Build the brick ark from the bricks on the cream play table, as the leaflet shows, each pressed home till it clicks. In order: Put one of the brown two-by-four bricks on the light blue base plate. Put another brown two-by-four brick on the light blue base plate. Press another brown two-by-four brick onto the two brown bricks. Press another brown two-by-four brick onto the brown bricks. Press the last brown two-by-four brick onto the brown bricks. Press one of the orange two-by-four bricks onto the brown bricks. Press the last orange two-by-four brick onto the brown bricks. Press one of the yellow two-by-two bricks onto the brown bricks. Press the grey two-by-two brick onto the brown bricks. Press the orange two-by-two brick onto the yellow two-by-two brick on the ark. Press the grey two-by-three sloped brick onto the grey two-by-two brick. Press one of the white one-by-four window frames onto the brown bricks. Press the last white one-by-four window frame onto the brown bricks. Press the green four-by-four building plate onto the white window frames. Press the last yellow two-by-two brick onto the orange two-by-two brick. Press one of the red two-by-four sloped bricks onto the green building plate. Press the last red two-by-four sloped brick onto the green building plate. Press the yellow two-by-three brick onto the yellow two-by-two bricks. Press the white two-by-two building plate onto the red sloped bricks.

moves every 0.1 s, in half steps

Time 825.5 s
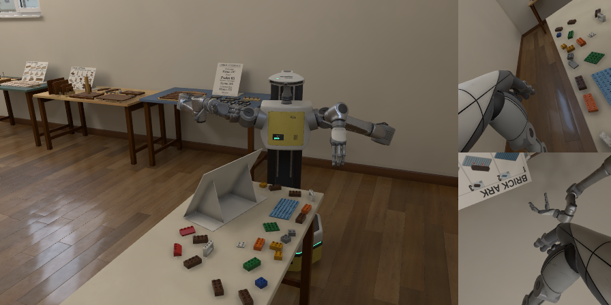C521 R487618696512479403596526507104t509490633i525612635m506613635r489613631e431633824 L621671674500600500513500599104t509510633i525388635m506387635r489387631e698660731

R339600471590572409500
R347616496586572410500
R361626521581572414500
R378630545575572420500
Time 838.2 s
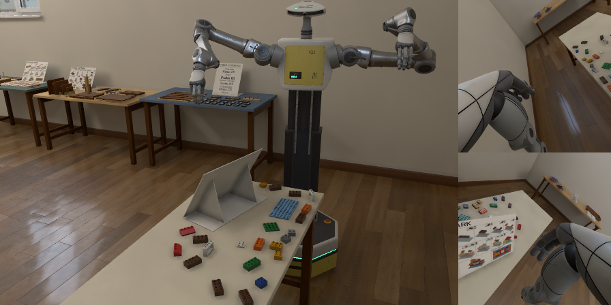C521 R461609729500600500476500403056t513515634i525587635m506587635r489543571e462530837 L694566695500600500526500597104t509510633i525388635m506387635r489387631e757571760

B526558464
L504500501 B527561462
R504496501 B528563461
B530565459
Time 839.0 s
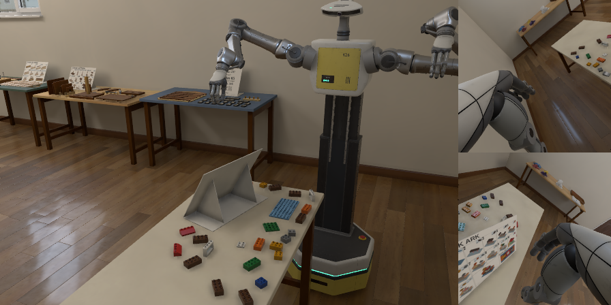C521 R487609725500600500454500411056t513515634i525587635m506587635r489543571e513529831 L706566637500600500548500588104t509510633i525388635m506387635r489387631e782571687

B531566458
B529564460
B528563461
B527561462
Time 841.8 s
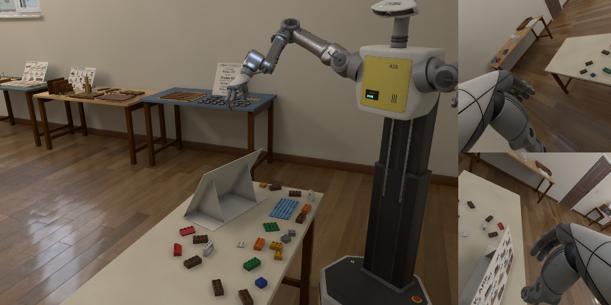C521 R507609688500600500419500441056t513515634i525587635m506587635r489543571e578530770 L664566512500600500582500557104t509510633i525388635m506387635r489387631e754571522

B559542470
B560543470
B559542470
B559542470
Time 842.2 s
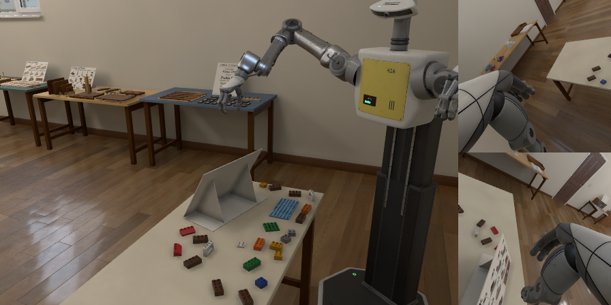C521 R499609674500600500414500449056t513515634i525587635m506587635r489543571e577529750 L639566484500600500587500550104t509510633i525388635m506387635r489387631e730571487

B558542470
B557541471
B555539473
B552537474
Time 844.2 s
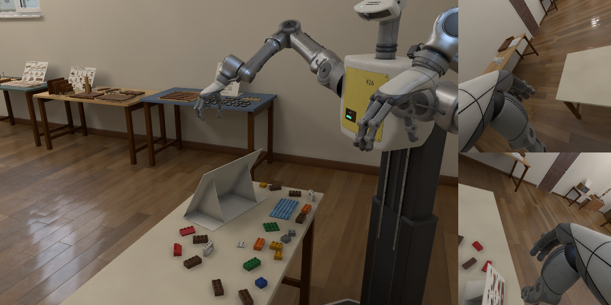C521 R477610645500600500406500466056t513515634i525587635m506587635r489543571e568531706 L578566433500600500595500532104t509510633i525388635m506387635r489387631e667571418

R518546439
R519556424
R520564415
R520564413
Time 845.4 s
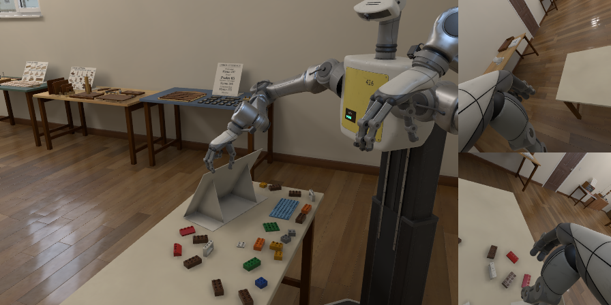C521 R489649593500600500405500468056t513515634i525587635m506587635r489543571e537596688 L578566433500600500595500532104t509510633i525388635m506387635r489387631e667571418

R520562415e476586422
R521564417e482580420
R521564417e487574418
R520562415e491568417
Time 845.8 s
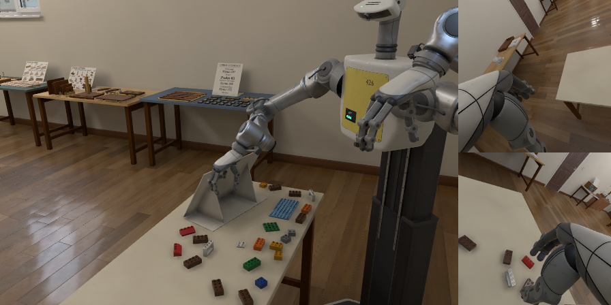C521 R493663574500600500405500468056t513515634i525587635m506587635r489543571e533614671 L578566433500600500595500532104t509510633i525388635m506387635r489387631e668571418

R520564415e495564415
R520562415e499558416
R521562417e503552415
R521562417498502501500e508548415
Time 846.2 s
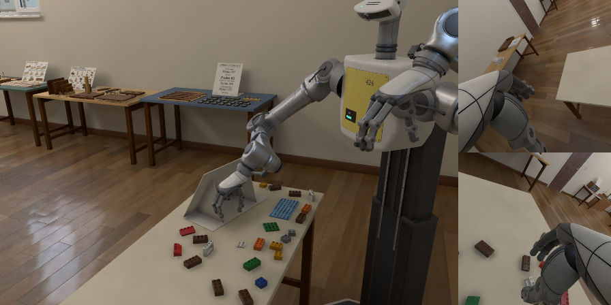C521 R497677555500600501405500467056t513515634i525587635m506587635r489543571e533626652 L578566433500600500595500532104t509510633i525388635m506387635r489387631e667571418

R521564417e511544414
R521562417e513540413
R519562418e515534413
R519562418e517530412
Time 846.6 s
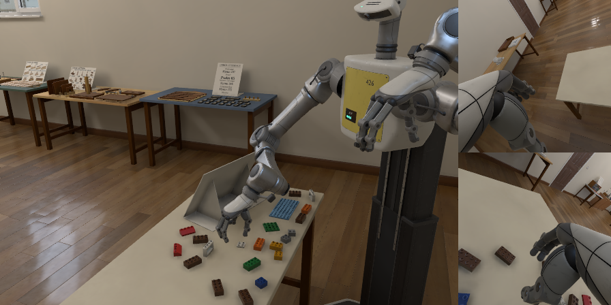C521 R501689539501600500405501468056t513515634i525587635m506587635r489543571e535635634 L578566433500600500595500532104t509510633i525388635m506387635r489387631e668571418

R519564418e521526411
R520564420e525522410
R518564420e528518408
R519568424e532514407
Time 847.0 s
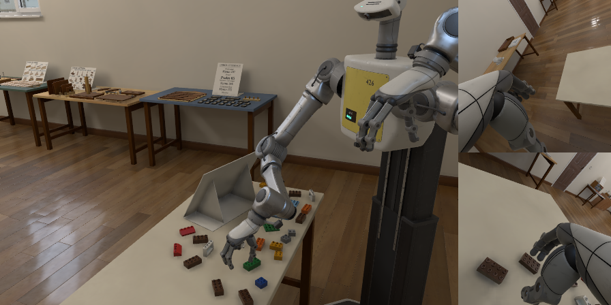C521 R506705519500600501405501468056t513514634i525587635m506587635r489543571e541640614 L578566433500600500595500532104t509510633i525388635m506387635r489387631e667571418

R516564434e533510415
R512558448e532508426
R506548468498502501500e526504445
R503536484e518502465
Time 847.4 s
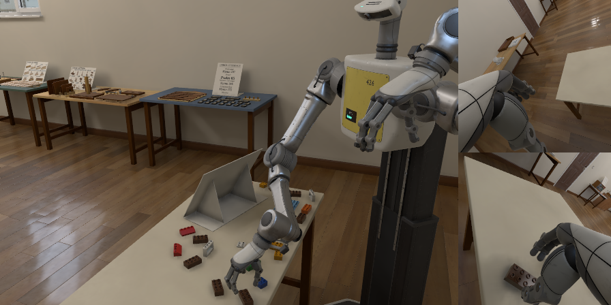C521 R508718506500600501405501469056t513514634i525587635m506587635r489543571e547641599 L578566433500600500595500532104t509510633i525388635m506387635r489387631e667571418

R501520496
hold
hold
hold
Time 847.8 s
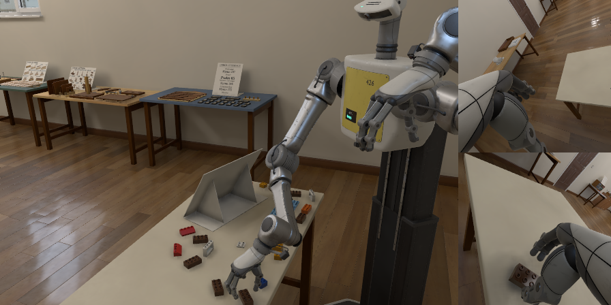C521 R508721505500600500405500469056t513514634i525587635m506587635r489543571e548641597 L578566433500600500595500532104t509510633i525388635m506387635r489387631e667571418

hold
hold
R499498504
hold
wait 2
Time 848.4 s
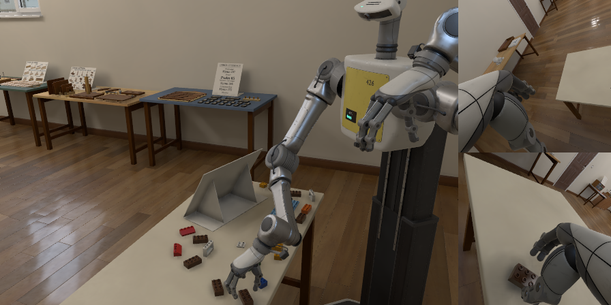C521 R508721506500600500405500469056t513514634i525587635m506587635r489543571e548641597 L578566433500600500595500532104t509510633i525388635m506387635r489387631e667571418

R502502512t501503500i500497500m500496500
R504508518501500502500t501507500i500493500m500493500
R503522516t502510500i500490500m500491500
R503530508t502511500i500489500m500490500
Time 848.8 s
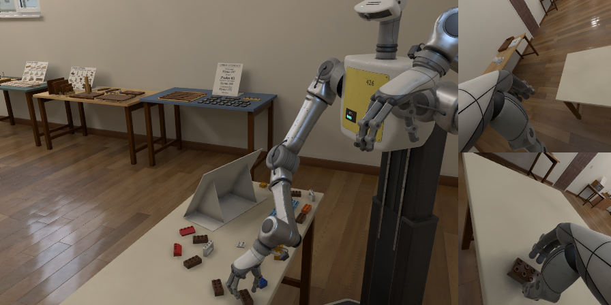C521 R508724508499600500405500469039t514523634i526578635m506578635r489543571e549642598 L578566433500600500595500532104t509510633i525388635m506387635r489387631e667571418

R501524504t502510500i500489500m500489500
R503512501t501509500i500495500m500495500
R501504502t500498500i500499500m500499500
Rt501511497i499495499m500494498r500500499
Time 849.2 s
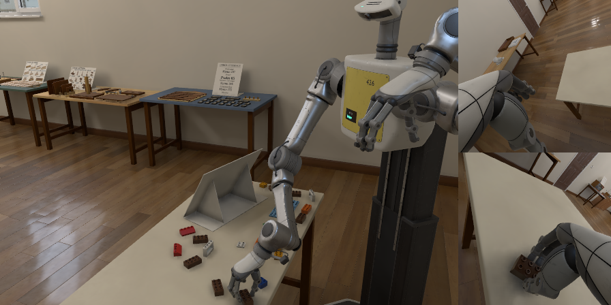C521 R508727508499600500405500469029t515527634i526573636m506573636r489543571e551643597 L578566433500600500595500532104t509510633i525388635m506387635r489387631e667571418

Rt502524492i498488496m500488495r500500497
Rt504534487i498483494m500484493r500500497
Rt503533488r500500497
Rt503533487i498483495m499483493r500500497
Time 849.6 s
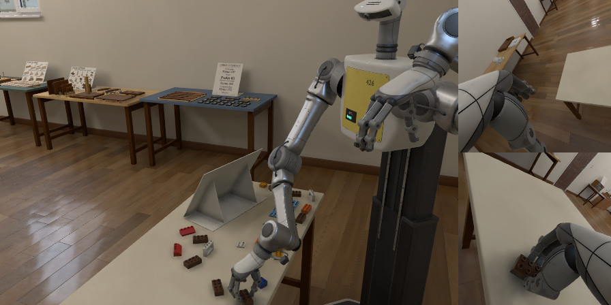C521 R508727508499600500405500469026t515529634i526571635m507571635r489543567e551643597 L578566433500600500595500532104t509510633i525388635m506387635r489387631e667571418

Rt503533487r500500497
R501496504t503533487r500500497
R501484504t503532488r500501497
R501470502t503530489m499484494r500501497
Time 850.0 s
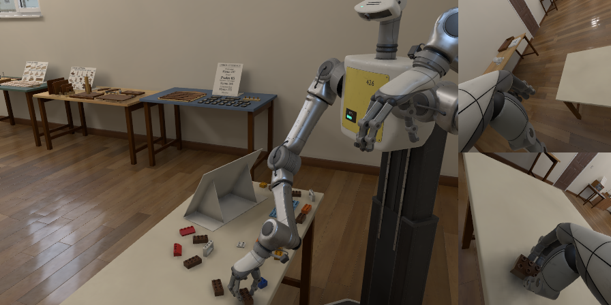C521 R508725508499600500405499469025t515530634i526571635m507571635r489544563e550643597 L578566433500600500595500532104t509510633i525388635m506387635r489387631e667571418

R501450502t503530489i498484495
R503438501t503529490m499485494r500501498e475488515
R501456502t503528490i498485495
Rt502528490r500501499
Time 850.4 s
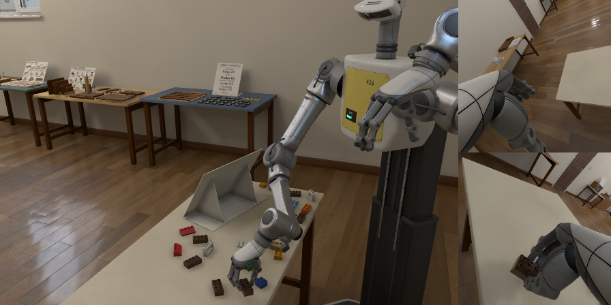C521 R508716508499600500405499469026t515530634i526571635m506571635r489545561e546641601 L578566433500600500595500532104t509510633i525388635m506387635r489387631e667571418

Rt502527490r500502499
R503498501t502527490
R504496505500502500500t502527491
R510494524500504500500t502528491i498486496
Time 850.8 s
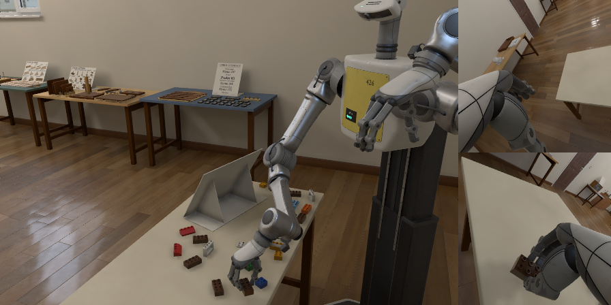C521 R509716508499600500405500470026t515529634i525571635m506571635r489547560e547641601 L578566433500600500595500532104t509510633i525388635m506387635r489387631e667571418

R516494549500506500500t502528491
R525496576500508500500t502528491
R531496593500512500500t502528491m500486495e511518583
R536498602500514500500t502528491e515516588
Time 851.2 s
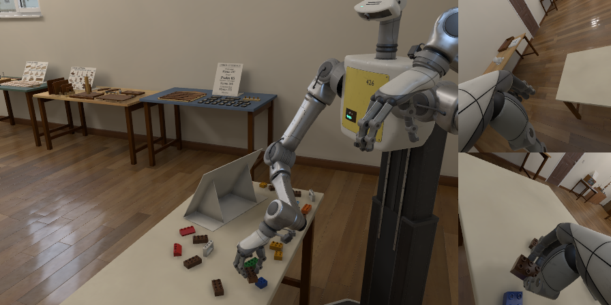C521 R514714525499600500403499477026t515529634i525571635m507571635r489547560e548645615 L578566433500600500595500532104t509510633i525388635m506387635r489387631e667571418

R536500602500512500500t502527491e521514588
R535500600500512500500t502527491m499486494e527512586
R536502602502514499500t502527491e528508585
R536502602502514499500t502526491i499487496m499487494e530504583
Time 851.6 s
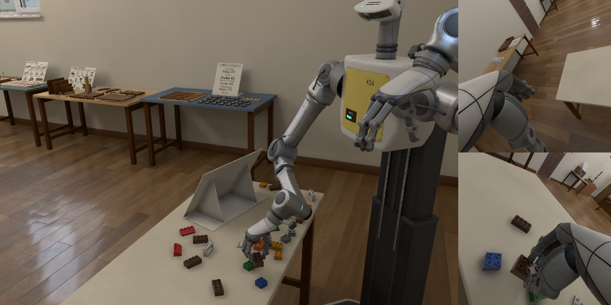C521 R522715546499600500401499486026t515529634i525571635m506571635r489547560e554648635 L578566433500600500595500532104t509510633i525388635m506387635r489387631e667571418

R536502602501514497500t502526491e534500583
R536500602500512500500t502526491m500487495e536496583
R536502602500512500500t502527491i498486496e536490583
R537502604500514500500t502527491e537486580
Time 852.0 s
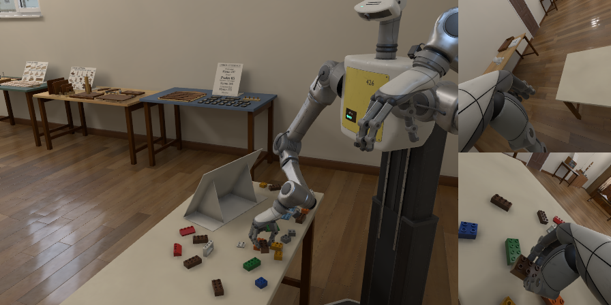C521 R529715568499600499400499495026t515529634i526571635m507571635r489547560e561647653 L578566433500600500595500532104t509510633i525388635m506387635r489387631e667571418

R536502602502514499500t502527491e539484580
R536502602502512499500t502527491e540480577
R536502602500512500500t502526491i498487496e540474577
R536500602500514500500t502526491e540468575
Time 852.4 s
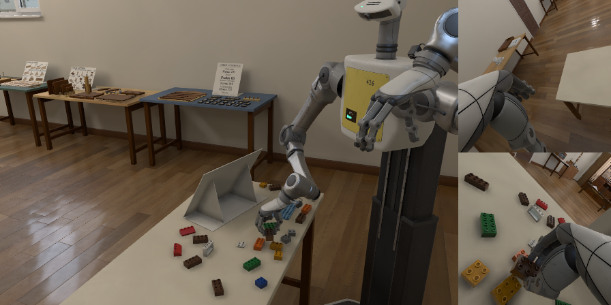C521 R536715589499600500400499505026t515529634i526571635m507571635r489547560e570642671 L578566433500600500595500532104t509510633i525388635m506387635r489387631e667571418

R538500601500514500500t502526491e540464571
R536502602502512499500t502526491e540460569
R536502602502512499500t502526491e539456567
R535502600500514500500t502526491e537454566
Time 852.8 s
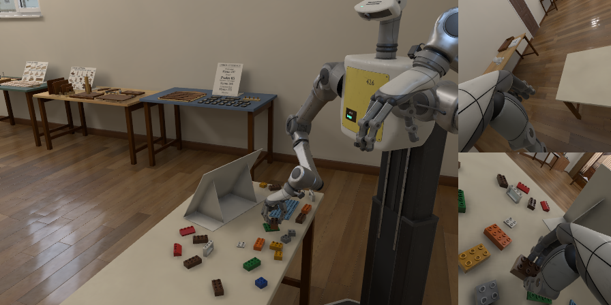C521 R544715610500600500401500515026t515529634i526571635m507571635r489547560e578633686 L578566433500600500595500532104t509510633i525388635m506387635r489387631e667571418

R536502602500514500500t502526491e535450562
R536502602500512500500t502526491e534446558
R536500602500512500500t502526491e533442554
R535500600500514500500t502526491e531442549
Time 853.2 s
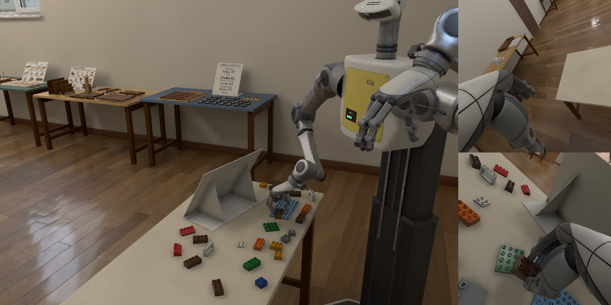C521 R551716632500600500403500524026t515529634i526571635m507571635r489547560e586622699 L578566433500600500595500532104t509510633i525388635m506387635r489387631e667571418

R535500600500514500500t502526491e530442545
R536502602502512499500t502526491e526442540
R538504601502512499500t502526491e525444536
R538506601500514500500t502526491e523446530
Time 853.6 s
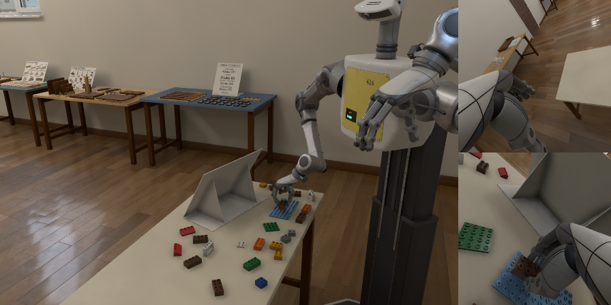C521 R559716653500600500406500533026t515529634i526571635m507571635r489547560e592609708 L578566433500600500595500532104t509510633i525388635m506387635r489387631e667571418

R534508596500514500500t502526491e519452525
R532514589500512500500t502526491e517462520
R527520575500510500500t502526491e515476512
R520522553t502526491
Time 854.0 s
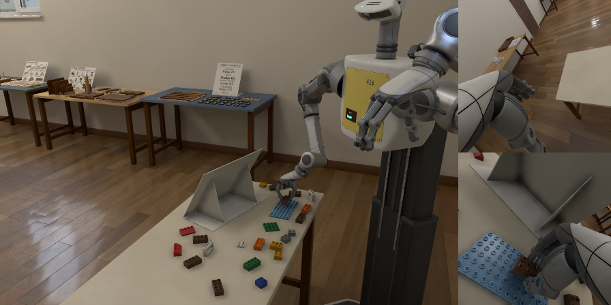C521 R565720671500600500409500541026t515529634i526571635m507571635r489547560e595601712 L578566434500600500595500532104t509510633i525388635m506387635r489387631e667571418

R512522530t502526491
R506514513502502499500t502526491
Rt502526491
R500500500t502526491
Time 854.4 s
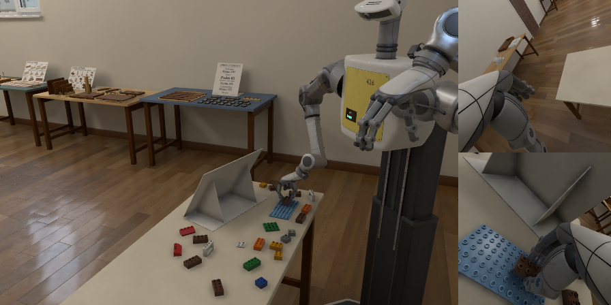C521 R566722673500600500409500542026t515529634i526571635m507571635r489547560e597602712 L578566434500600500595500532104t509510633i525388635m506387635r489387631e667571418

Rt502526491
Rt502526491
Rt502526491
Rt502526491
R502500499t502526491
Rt502526491
Rt502526491
R500500500498500501500t502526491
Rt502526491
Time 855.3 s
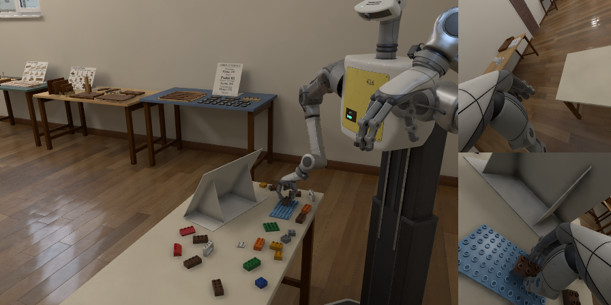C521 R566723673500600500409500542026t515529634i526571635m507571635r489547560e597602712 L578566434500600500595500532104t509510633i525388635m506387635r489387631e667571418

R502500499501500502500t502526491
R501502496t502526491
R500504494499500503500t502526491
R501504496t502526491
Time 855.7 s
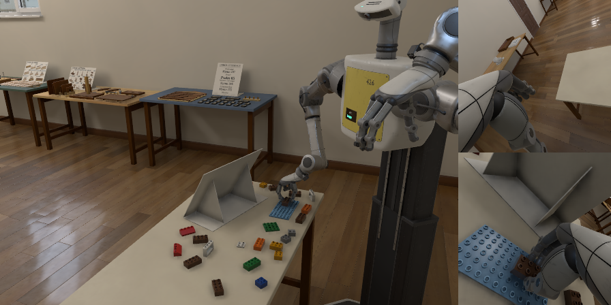C521 R565723672499600500409499542026t515529634i526571635m507571635r489547560e597603711 L578566434500600500595500532104t509510633i525388635m506387635r489387631e667571418

R502506499t502526491
R500508500t502526491
R500506500t502526491
Rt502526491
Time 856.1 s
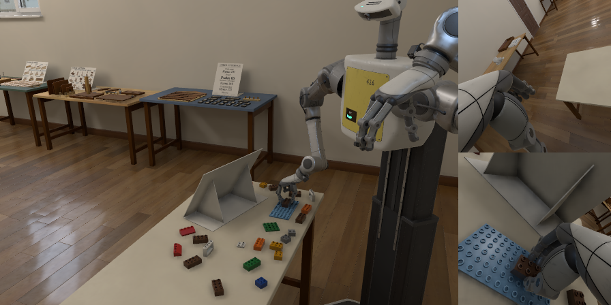C521 R565724672499600500409499542026t515529634i526571635m507571635r489547560e598604711 L578566434500600500595500532104t509510633i525388635m506387635r489387631e667571418

Rt502526491m499486494
Rt502526491
Rt502527491
R501504502t502527491
R501510502t502527491
R503516501t502527491
R503524501t503528491
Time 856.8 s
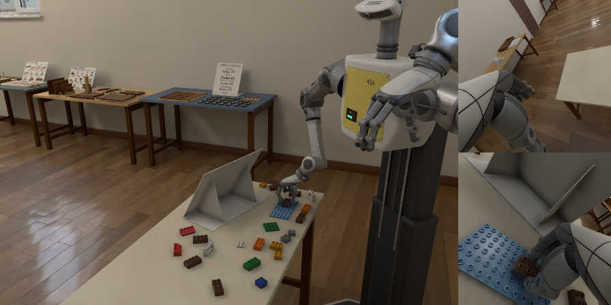C521 R565725672498600500409499542026t515529634i526571635m507571635r489547560e598605711 L578566433500600500595500532104t509510633i525388635m506387635r489387631e667571418

R501526502t503530490i498485496m499486495
Rt503531488i498484495m499485494
R503512501t503532488
R503500501t503533488m499485495
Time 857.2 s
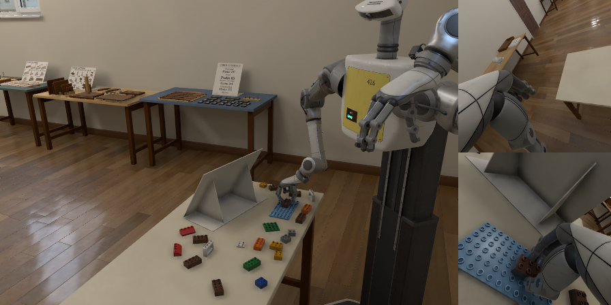C521 R565726672498600500409499542025t515529634i526571635m506571634r489547560e598606710 L578567433500600500595500532104t509510633i525388635m506387635r489387631e667571418

R503496501t503533487m499484494
Rt504533488i498483495
Rt503532488i498484495
R502498499t503531489i498485495m500485494
